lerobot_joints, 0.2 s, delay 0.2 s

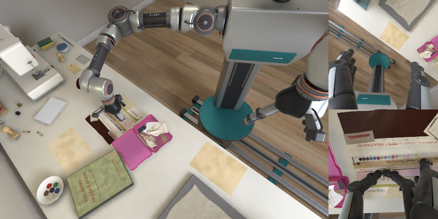R joints 24 90 -37 84 -88 76 -63, 427 -627 772, 1 2 -100, -55 -84 -2, 1, tips 0 -12 143, 23 87 141, 0 7 144, -23 83 142. L joints 122 2 -103 56 -57 98 -37, 557 -41 1110, 0 0 -100, 0 -100 0, 126, tips 0 76 145, 23 -74 147, 0 -74 147, -23 -74 147. Torso joints 571. Camera 829 -259 1555, -52 -16 -84, -19 98 -7
{"right_j1.pos": 23.6, "right_j2.pos": 89.8, "right_j3.pos": -37.1, "right_j4.pos": 84.3, "right_j5.pos": -87.6, "right_j6.pos": 76.0, "right_j7.pos": -62.9, "right_grip.pos": 1, "right_thumb_x.pos": 0.0, "right_thumb_y.pos": -12.1, "right_thumb_z.pos": 142.9, "right_index_x.pos": 23.0, "right_index_y.pos": 86.8, "right_index_z.pos": 141.1, "right_middle_x.pos": 0.0, "right_middle_y.pos": 6.9, "right_middle_z.pos": 144.0, "right_ring_x.pos": -23.0, "right_ring_y.pos": 82.6, "right_ring_z.pos": 142.5, "left_j1.pos": 121.7, "left_j2.pos": 1.5, "left_j3.pos": -103.4, "left_j4.pos": 55.6, "left_j5.pos": -57.1, "left_j6.pos": 98.4, "left_j7.pos": -37.3, "left_grip.pos": 100, "left_thumb_x.pos": 0.0, "left_thumb_y.pos": 75.7, "left_thumb_z.pos": 144.9, "left_index_x.pos": 23.0, "left_index_y.pos": -74.0, "left_index_z.pos": 146.6, "left_middle_x.pos": 0.0, "left_middle_y.pos": -74.0, "left_middle_z.pos": 146.6, "left_ring_x.pos": -23.0, "left_ring_y.pos": -74.0, "left_ring_z.pos": 146.6, "t1.pos": 570.8}

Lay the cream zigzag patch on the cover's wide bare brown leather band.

{"right_j1.pos": 24.1, "right_j2.pos": 90.0, "right_j3.pos": -36.7, "right_j4.pos": 84.6, "right_j5.pos": -87.5, "right_j6.pos": 76.9, "right_j7.pos": -62.8, "right_grip.pos": 0, "right_thumb_x.pos": 0.0, "right_thumb_y.pos": -10.1, "right_thumb_z.pos": 142.4, "right_index_x.pos": 23.0, "right_index_y.pos": 87.2, "right_index_z.pos": 140.9, "right_middle_x.pos": 0.0, "right_middle_y.pos": 5.6, "right_middle_z.pos": 143.3, "right_ring_x.pos": -23.0, "right_ring_y.pos": 82.3, "right_ring_z.pos": 142.5, "left_j1.pos": 121.7, "left_j2.pos": 1.5, "left_j3.pos": -103.4, "left_j4.pos": 55.6, "left_j5.pos": -57.1, "left_j6.pos": 98.4, "left_j7.pos": -37.2, "left_grip.pos": 100, "left_thumb_x.pos": 0.0, "left_thumb_y.pos": 75.7, "left_thumb_z.pos": 144.9, "left_index_x.pos": 23.0, "left_index_y.pos": -74.0, "left_index_z.pos": 146.6, "left_middle_x.pos": 0.0, "left_middle_y.pos": -74.0, "left_middle_z.pos": 146.6, "left_ring_x.pos": -23.0, "left_ring_y.pos": -74.0, "left_ring_z.pos": 146.6, "t1.pos": 570.8}
